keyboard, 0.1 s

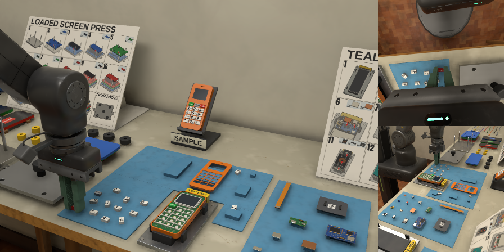R -213 437 630, 0 100 0, -90 0 44, 13. Camera 454, 0 40 92, 100 -1 0

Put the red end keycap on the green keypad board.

> d1 r4 s1 x6
